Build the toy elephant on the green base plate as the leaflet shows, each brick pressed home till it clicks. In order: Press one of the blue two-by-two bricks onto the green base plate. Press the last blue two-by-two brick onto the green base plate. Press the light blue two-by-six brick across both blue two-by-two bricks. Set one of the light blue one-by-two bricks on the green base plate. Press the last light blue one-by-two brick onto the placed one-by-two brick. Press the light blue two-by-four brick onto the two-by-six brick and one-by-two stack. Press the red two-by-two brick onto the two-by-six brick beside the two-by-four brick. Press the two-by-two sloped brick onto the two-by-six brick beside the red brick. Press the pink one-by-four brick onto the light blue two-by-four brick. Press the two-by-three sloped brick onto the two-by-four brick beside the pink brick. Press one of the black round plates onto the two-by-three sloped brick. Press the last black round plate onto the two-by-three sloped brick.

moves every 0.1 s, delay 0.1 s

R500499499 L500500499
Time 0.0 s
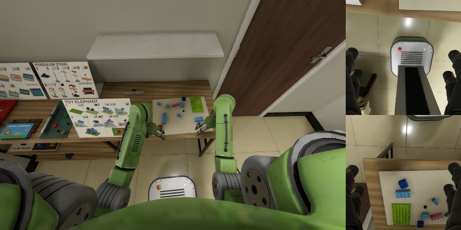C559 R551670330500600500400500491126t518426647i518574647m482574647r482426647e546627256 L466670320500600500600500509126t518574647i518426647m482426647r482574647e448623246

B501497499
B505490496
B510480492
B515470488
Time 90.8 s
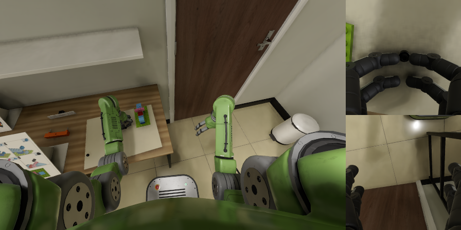C559 R551671330500600500400500491126t518426647i518574647m482574647r482426647e546628256 L415694348500600500416500446012t519515631i518487631m482490630r482510630e438638275

Lm500505500r500495500
Lm500505500r500495500
Lt500497499i500503498m500502498r500498498
Lt500494498i500508497m500505496r500494496
Lt500493498i500509496m500507495r500493495
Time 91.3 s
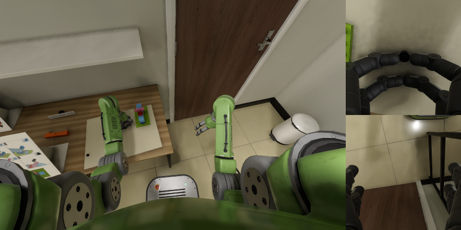C559 R551671330500600500400500491126t518426647i518574647m482574647r482426647e546628256 L415694348500600500416500446011t519514630i518487630m482493630r482507631e438638275

L500499499t500496499i500506498m500504498r500496498
L501496499
L501492499
L500489500t500496497i500507496m500505497r500496497
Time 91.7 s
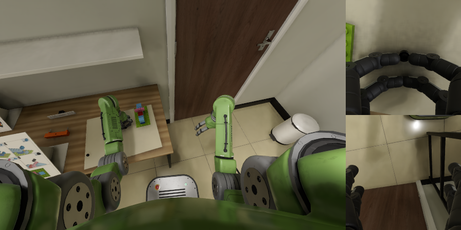C559 R551671330500600500400500491126t518426647i518574647m482574647r482426647e546628256 L416693348500600500416500446010t519513631i518488631m482494630r482506630e438637275

L500486500t500495497r500495497
L502480500t500494496i500509495m500507496r500493496
L504472503500497500500
L508466509499483500500t500493497i500511495m500508496r500492496
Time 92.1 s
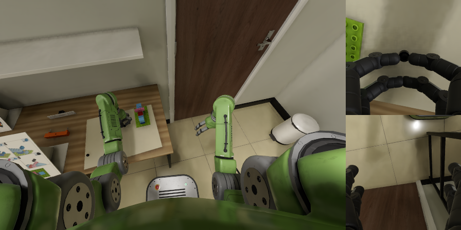C559 R551671330500600500400500491126t518426647i518574647m482574647r482426647e546628256 L416686349500600501416500446010t519513631i518488631m482494629r482506630e438637275

L513465516499467500500
L518471521500458500500
L520479523500455500500
L521486524500454500500
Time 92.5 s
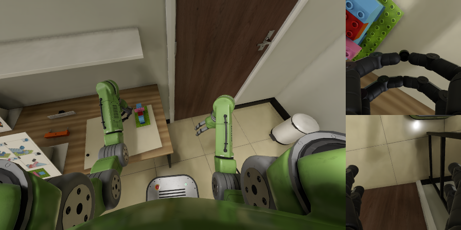C559 R551671330500600500400500491126t518426647i518574647m482574647r482426647e546628256 L423672357500600500459500409009t519513632i518488631m482494630r482506630e438631285

L522490526500454500500
L522492526500458500500
L521494524501465500500
L515500517501477500500
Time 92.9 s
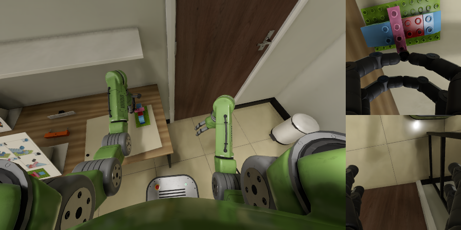C559 R551671330500600500400500491126t518426647i518574647m482574647r482426647e546628255 L432669369499600499518499402009t519513632i518488631m482494630r482506630e441626295

L508505508501489499500
L503504502
hold
L500499499
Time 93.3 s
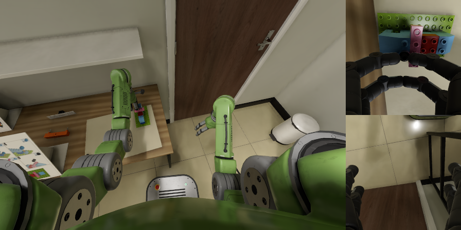C559 R551671330500600500400500491126t518426647i518574647m482574647r482426647e546628255 L434671371500600500528500404009t519513632i518488631m482494630r482506630e442626296

hold
L500500499
L499502499
L499503498
L499503498
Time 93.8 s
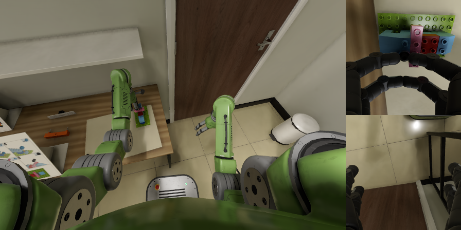C559 R551671330500600500400500491126t518426647i518574647m482574647r482426647e546628255 L434672371500600500527500404009t519513632i518488631m482494630r482506630e442626296

L500503498
L500503499
L500504499
L500505499
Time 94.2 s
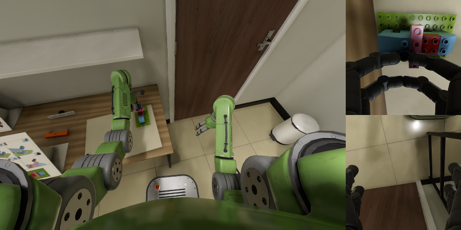C559 R551671330500600500400500491126t518426647i518574647m482574647r482426647e546628256 L434673371500600500527500404009t519513632i518488631m482494630r482506630e442626296

L500505499
L500507499
L500508498
L500508498
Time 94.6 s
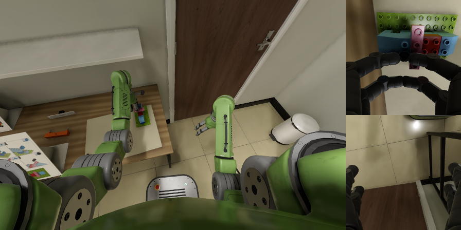C559 R551671330500600500400500491126t518426647i518574647m482574647r482426647e546628256 L434673372501600501527500404010t519514631i518488631m482494630r482506630e441627297

L500508498499500501500
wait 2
L500504498t500496499i500505498m500504498r500496498
L500502498t500500501i500501500m500501500r500499500
L500501498t500501500i500499500m500499500r500501500
